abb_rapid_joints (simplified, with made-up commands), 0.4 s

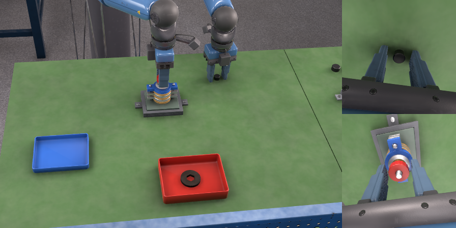R joints -9 3 96 0 -99 129, 450 -154 110, 0 0 -100, 87 -49 0, 42. L joints -21 9 71 0 -80 2, 452 69 13, -1 0 -100, 33 94 0, 40. Torso joints 817. Base. Camera 1344 -830 1059, -56 45 -70, 60 80 4
T_ROB_R: MoveAbsJ [-9.4,2.8,96.3,0.0,-99.0,128.7], v10, fine, tool0;
T_ROB_R: g_MoveTo 41.7;
T_ROB_L: MoveAbsJ [-21.5,9.4,70.6,0.0,-80.4,1.9], v10, fine, tool0;
T_ROB_L: g_MoveTo 39.8;
Set_torso [816.6];
Set_base [0.0,0.0,0.0];

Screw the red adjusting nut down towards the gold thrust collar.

T_ROB_R: MoveAbsJ [-9.4,2.8,96.3,0.0,-99.0,128.6], v10, fine, tool0;
T_ROB_L: MoveAbsJ [-21.4,9.4,70.4,0.0,-80.3,1.9], v10, fine, tool0;
T_ROB_L: g_MoveTo 0.0;
Set_base [0.1,0.1,0.0];
